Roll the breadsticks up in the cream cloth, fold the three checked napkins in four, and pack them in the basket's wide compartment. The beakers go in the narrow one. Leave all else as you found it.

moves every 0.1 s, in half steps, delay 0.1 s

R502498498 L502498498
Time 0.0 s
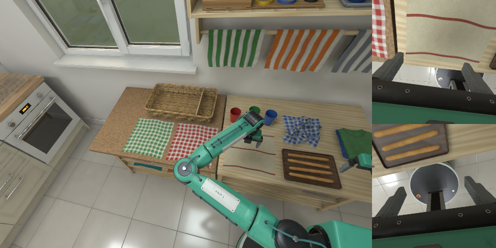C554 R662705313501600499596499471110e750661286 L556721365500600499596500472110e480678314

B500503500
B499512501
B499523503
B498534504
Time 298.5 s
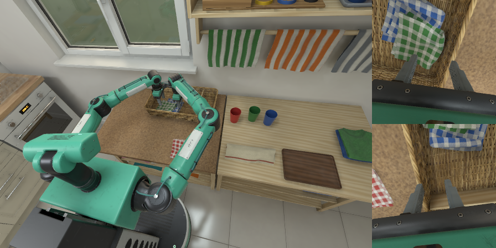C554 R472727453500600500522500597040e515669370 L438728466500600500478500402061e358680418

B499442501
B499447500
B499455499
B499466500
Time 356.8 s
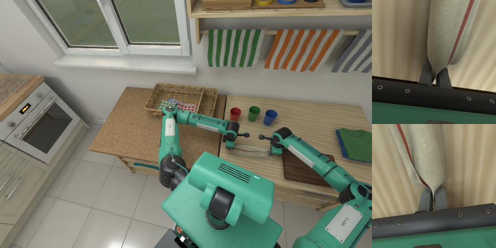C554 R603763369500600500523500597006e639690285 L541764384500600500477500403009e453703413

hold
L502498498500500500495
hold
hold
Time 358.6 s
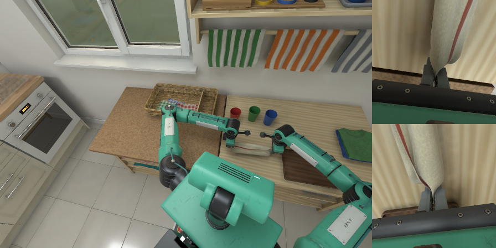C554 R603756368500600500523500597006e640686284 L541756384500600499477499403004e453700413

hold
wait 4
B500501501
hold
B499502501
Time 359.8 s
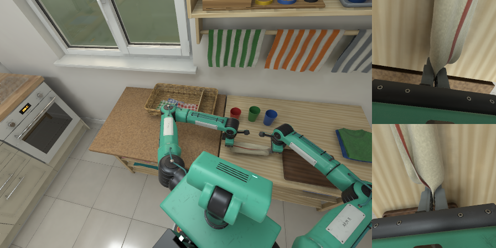C554 R602755369500600500522500597006e639686285 L539756384500600500477499403004e451700414

B499503502
B498503503
B498504503
B499505503
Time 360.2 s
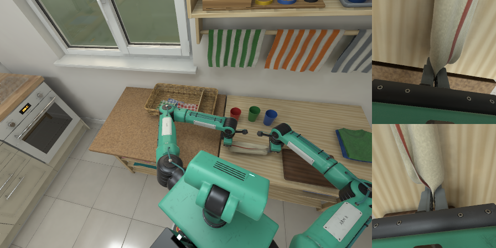C554 R599756370500600500522500598006e637686287 L537756385500600499478499402004e448700414

B499505503
B498504503
B498504503
B498505503
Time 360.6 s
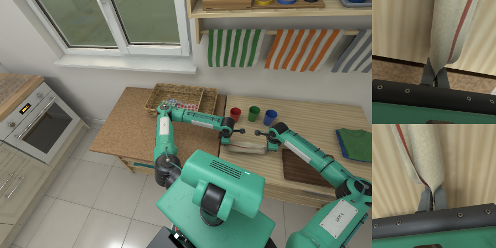C554 R596756372500600500521500598006e635686289 L533756386500600499479499402004e445700414

B498505503
B498505503
B498505503
B498505503
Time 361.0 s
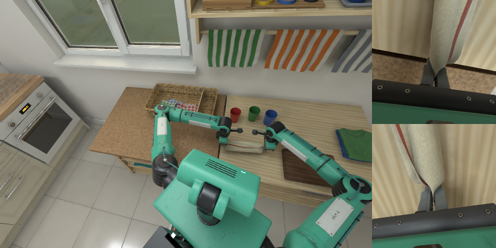C554 R593755374500600500520500598006e632686291 L530756388500600499480499402004e441700415

B498505504
B499505504
B499505503
B498504503
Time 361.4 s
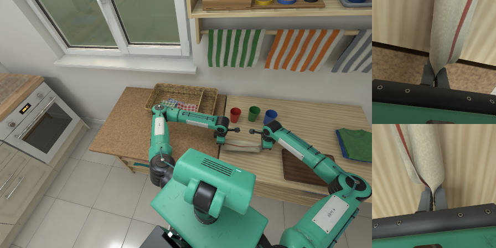C554 R590755376500600500519500598006e630686294 L526756389500600499481499402004e437700415

B498504503
B499504502
B499504502
B498503503
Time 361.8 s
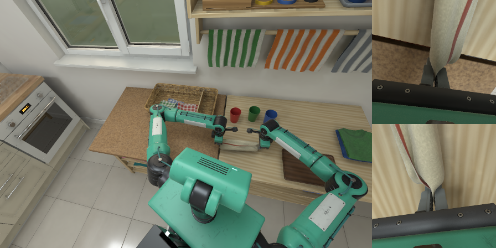C554 R587755377500600500518500598006e628686295 L524756390500600500482499402004e434700415

B498503502
B499503502
B499503502
hold
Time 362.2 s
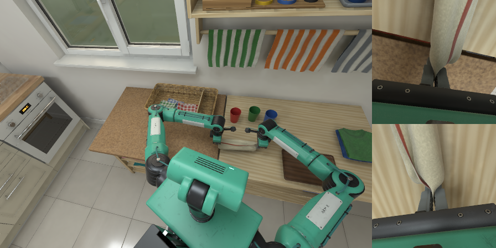C554 R585755378500600500517500599006e626686297 L521756390500600500482499402004e432700415

B500502501
hold
hold
hold
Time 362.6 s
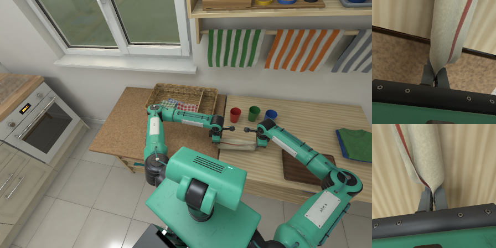C554 R584755379500600500517500599006e626686297 L520756391500600499483499402004e431700415

hold
B499501500
B499501501
B499501501
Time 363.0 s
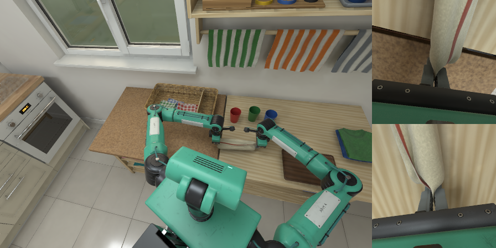C554 R583756379500600500517500599006e625686297 L520756391500600499483499402004e431700415

B500502501
B500502501
B499502502
B498503502
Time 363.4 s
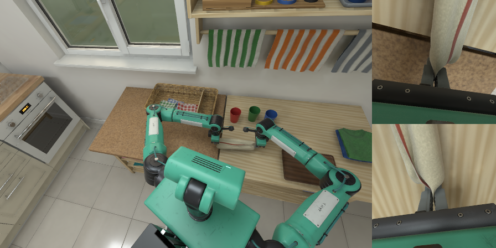C554 R582756380500600500517500599006e624686298 L519756391500600499483499401004e429700415

B499504502
B499504502
B499504503
B498504503
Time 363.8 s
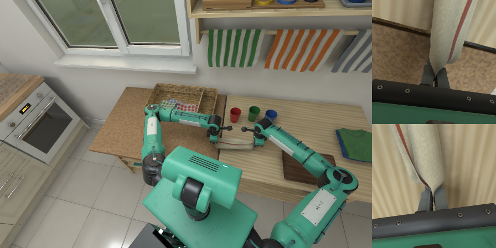C554 R580756381500600500516500599006e623686300 L516756392500600499484499401004e427700416

B498504503
B498504503
B498504503
B498505503
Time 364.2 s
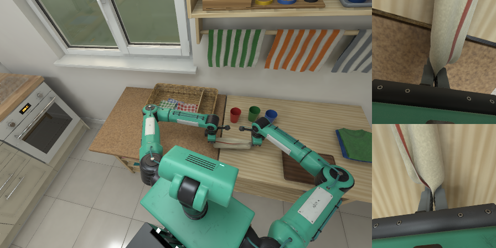C554 R577755382500600500515500599006e620686302 L513756393500600499485499401004e423700416

B499505503
B499505503
B498505503
B498505503
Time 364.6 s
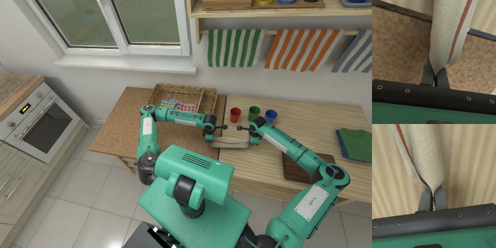C554 R574756384500600500514500599006e618686304 L510756394500600499486499401004e420700416

B498505504
B498505504
B498505503
B498504503
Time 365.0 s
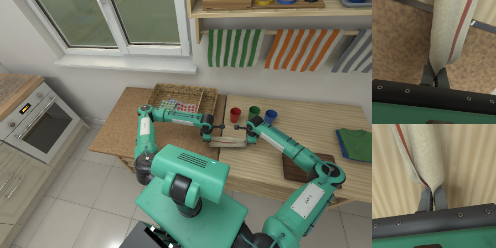C554 R570755386500600500513500599006e615686306 L506756395500600499487499401004e416700416

B499504503
B499504502
B498504502
B498503503
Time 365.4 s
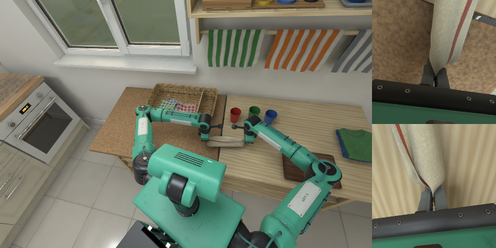C554 R567756387500600500512500599006e613686308 L504756396500600499487499401004e413700416

B499503502
B499503502
B499503502
hold
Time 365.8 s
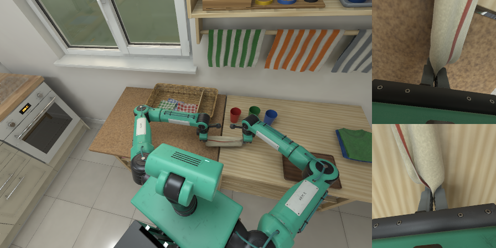C554 R565756388500600500511500599006e611686309 L501756396500600499488499401004e410700416

B500501501
B500501501
hold
hold
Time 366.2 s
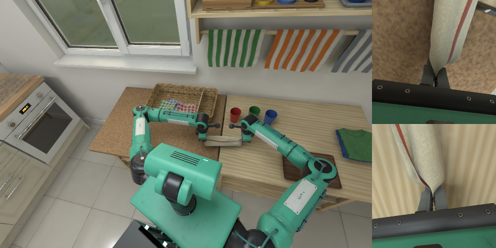C554 R564755389500600500511500599006e611686309 L500756397500600499488499401004e410700416

B500501500
hold
B499501500
B499501501
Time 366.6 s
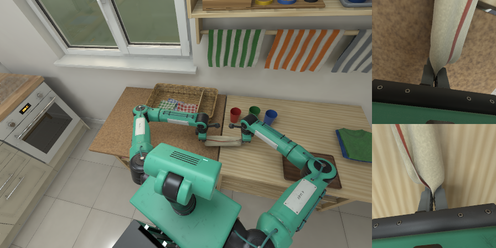C554 R564755389500600500511500599006e611686310 L500756397500600499488499401004e409700416

B499502502
B499502502
B499502501
B499503502
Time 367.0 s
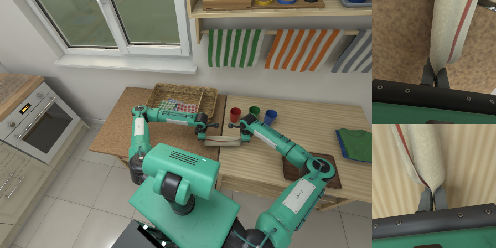C554 R562755389500600500511500599006e609686310 L498756397500600499489499401004e408700416

B499504502
B499504502
B499504503
B498504503
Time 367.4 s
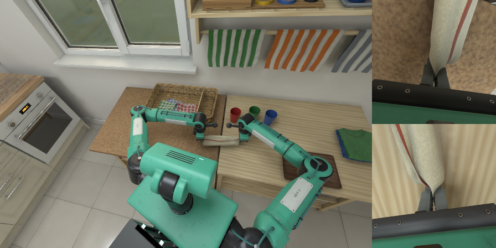C554 R560755391500600500510500599006e607686312 L496756398500600499489499401004e405700416

B498504503
B498504503
B498505503
B498505503
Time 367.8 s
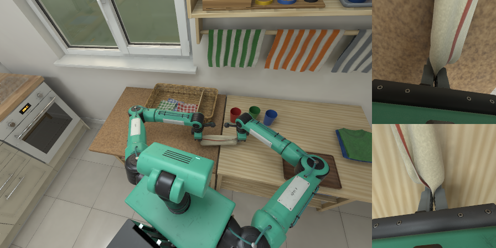C554 R557755392500600500509500600006e605686314 L493756398500600499490499400004e401700416

B499505503
B499505503
B498505503
B498505504
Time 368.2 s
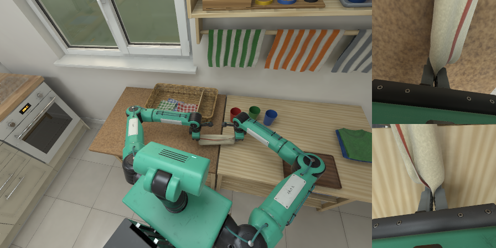C554 R554756393500600500508500600006e602686316 L490756400500600499491499400004e398700416

B498505504
B498504503
B498504503
B498505503
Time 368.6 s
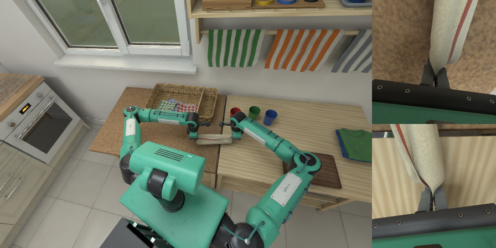C554 R550755395500600500507500600006e600686318 L486756400500600499492499400004e394700416

B498505503
B499504502
B499503502
B499503502
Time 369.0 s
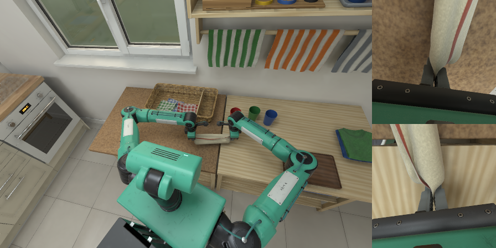C554 R547755396500600500506500600006e597686319 L483756401500600499493499400004e391700415

B499503502
B499503502
B499503502
B499502502
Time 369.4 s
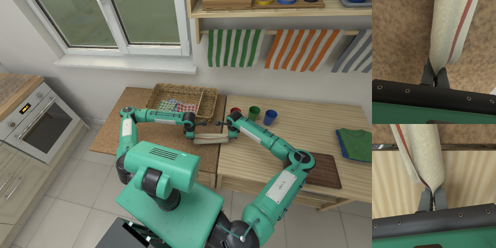C554 R545755397500600500506500600006e596686320 L481756401500600499494499400004e389700415

B499502501
hold
B500501501
hold
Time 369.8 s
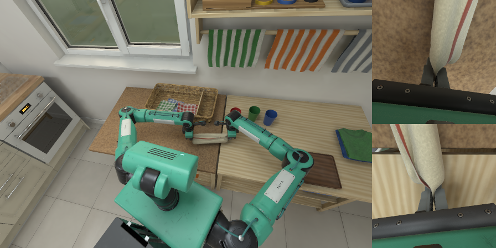C554 R544755397500600500505500600006e595686321 L479756401500600499494499400004e388700415

hold
hold
B499501500
hold
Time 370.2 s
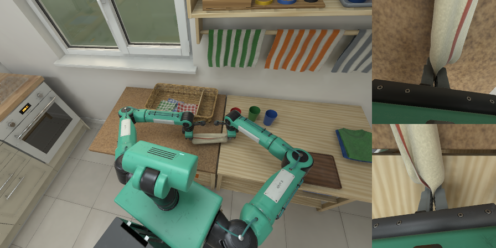C554 R543756397500600500505500600006e595686321 L479756402500600499494499400004e387700415

B499502501
B499502502
B499503502
B499503502
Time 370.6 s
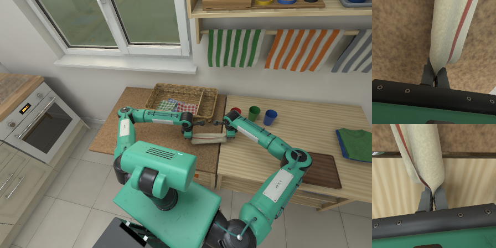C554 R542755398500600500505500600006e593686322 L477756402500600499495499400004e386700415

B499503502
B499503503
B499504503
B498505502
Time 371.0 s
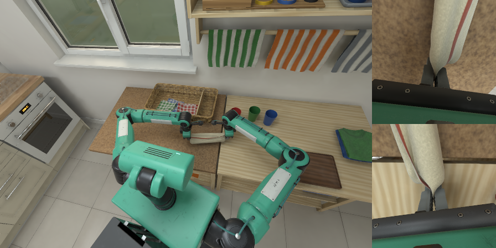C554 R539755399500600500504500600006e592686323 L475756402500600499496499400004e383700415

B498505502
B498504503
B499504504
B499505504
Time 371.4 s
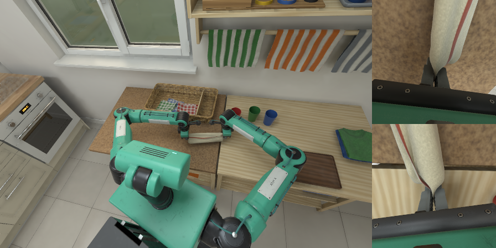C554 R536755400500600500503500600006e589686325 L472756403500600500496500400004e380700415

B498505503
B498505503
B498505503
B498505503
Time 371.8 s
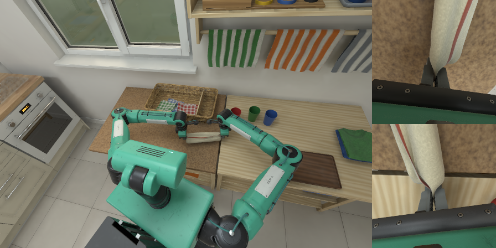C554 R532755401500600500502500600006e586686327 L468756403500600499497499400004e376700414

B498505503
B498505503
B498504503
B499504503
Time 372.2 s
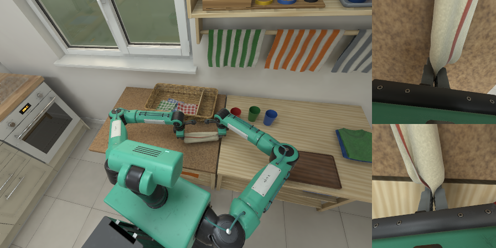C554 R529755402500600500501500600006e583686328 L464756404500600499498499400004e373700414

B499504503
B498504503
B498504502
B499503502
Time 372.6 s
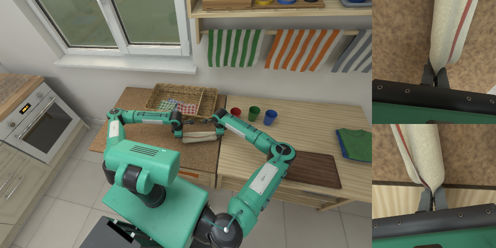C554 R526755403500600500500500600006e581686330 L462756404500600499499499400004e369700414

B499502502
B499502502
B500502501
B500502501
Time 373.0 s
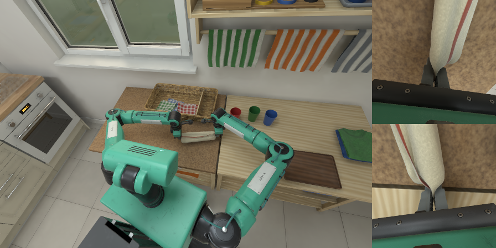C554 R524755404500600500500500600006e580686331 L460756405500600499500499400004e368700414

hold
hold
hold
B500501500
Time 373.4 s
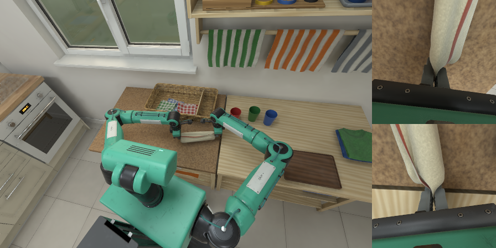C554 R524755404500600500500500600006e579686331 L460756405500600499500499400004e367700414

hold
B499501501
hold
B500502501
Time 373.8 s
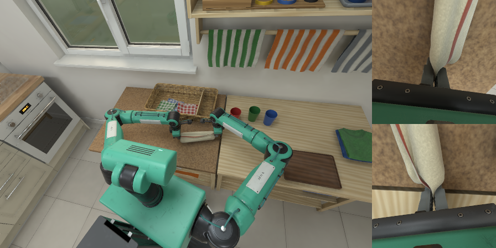C554 R523755404500600500500500600006e579686331 L459756405500600499500499400004e367700413

B500503502
B500503502
B500503502
B499504502
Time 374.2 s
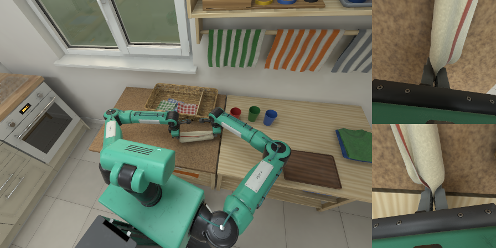C554 R521755405500600500499500600006e577686333 L457756406500600499501499400004e365700414

B499504502
B500504503
B500505503
B499505503
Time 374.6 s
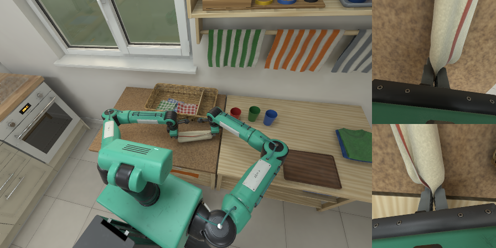C554 R518755407500600500498500600006e575686334 L454756406500600499501499400004e362700414

B499505503
B499505503
B499505503
B500505503
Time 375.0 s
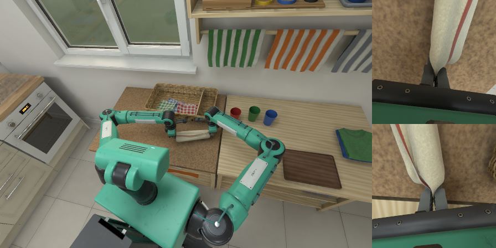C554 R515755408500600500497500600006e572686336 L451756407500600499502499400004e358700414

B500505503
B499505503
B499505503
B499505503
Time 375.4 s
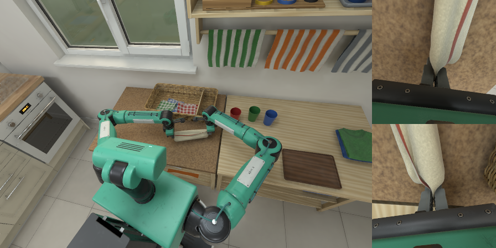C554 R512755410500600500496500600006e570686338 L447756408500600499503499400004e355700414

B500505503
B500505503
B499505503
B499504503
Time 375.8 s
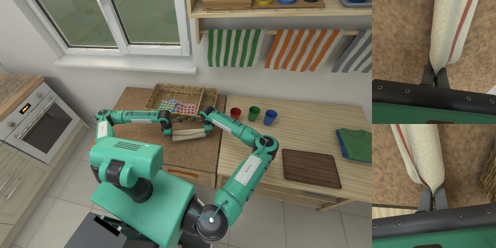C554 R508756411500600500495500600006e567686340 L444756409500600499504499400004e352700414

B500504503
B500504502
B499504502
B499503502
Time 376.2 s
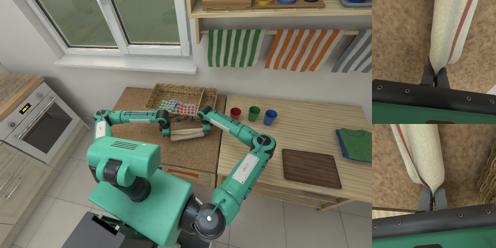C554 R506756412500600500495500600006e565686342 L442756410500600499505499400004e349700414

B500503502
hold
B500502501
hold
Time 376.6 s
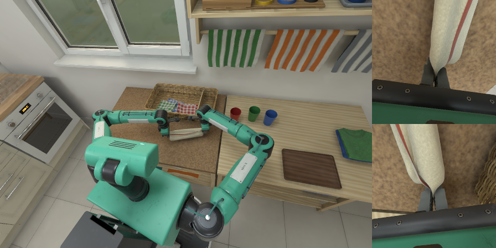C554 R504756413500600500494500600006e564686343 L440756410500600499505499400004e347700414

hold
hold
B500501500
hold
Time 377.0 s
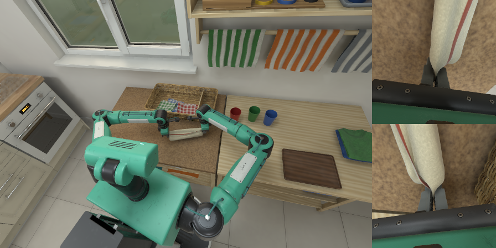C554 R504755413500600500494500600006e563686343 L440756410500600499505500400004e347700414

B500501501
hold
B499502501
B499502501
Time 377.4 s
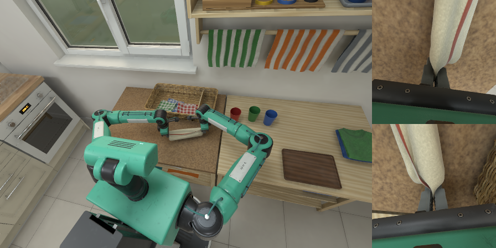C554 R503756413500600500494500600006e563686344 L439756410500600499506499400004e346700414

B500502502
B500503502
B500504502
B499504502
